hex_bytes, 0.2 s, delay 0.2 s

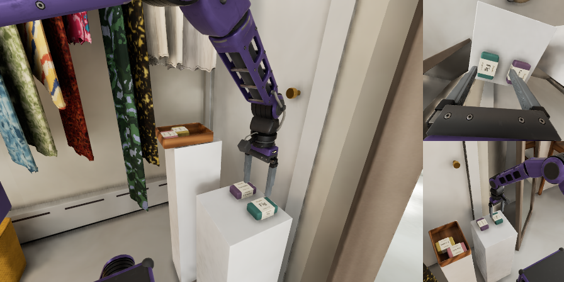R 147 336 479, 1 100 0, -59 1 80, 72. Camera 1070, 1 38 93, 100 -3 0

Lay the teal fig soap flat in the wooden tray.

7F97F38427F880A86118D
